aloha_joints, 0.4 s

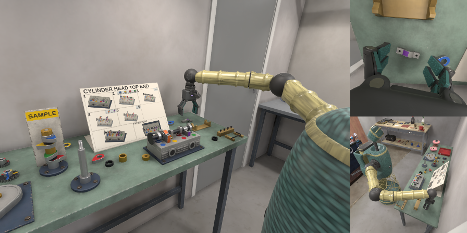R joints 107 45 72 75 104 88 -137, 890 -364 67, 0 1 -100, 26 97 1, 90. Torso joints 534. Base. Camera 90 432 456, 71 -61 -35, -64 -77 5
[1.874, 0.779, 1.257, 1.311, 1.814, 1.528, -2.386, 0.81, 0.534, 0.000, 0.000, 0.000]

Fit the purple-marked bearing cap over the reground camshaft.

[1.864, 0.780, 1.249, 1.316, 1.800, 1.510, -2.391, 0.81, 0.534, 0.000, 0.000, 0.000]
